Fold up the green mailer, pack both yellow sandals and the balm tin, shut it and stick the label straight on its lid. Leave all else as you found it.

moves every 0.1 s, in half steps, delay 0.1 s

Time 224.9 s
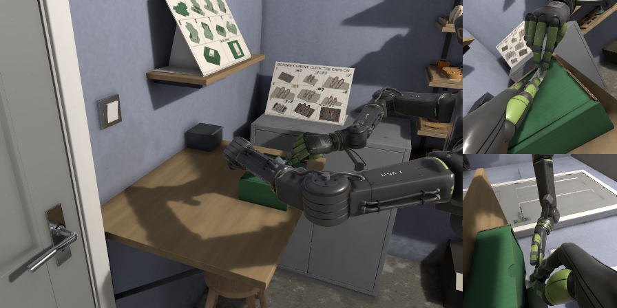C524 R549618512421558523444449435000t514541623i524549625m507551625r490541560l478540554e649588578 L524632497509598520462522410029t556396574i527356596m504346602r482355598l460377585e552587405

L503544495
L504550490i500501502r500501500
L504544493t500500501i500502503r500503503
Li500506507m499504506
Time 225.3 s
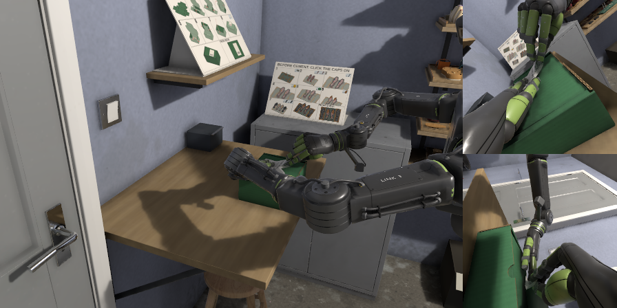C524 R549618512421558523444449435000t514540624i523549625m507550625r490541560l478540554e649588577 L524638498509596525463527411035t556396574i526351589m505340593r482350590l460377585e552592406

Li501505507m499506508r500505507
Lt499500500i501507509m499507509r500506508
Rt500501500i500500499m499500500 Lt500501500i501509512m499509511r500507509
R502500501m499500500 Lt499500500m499512515r499508510l500501501
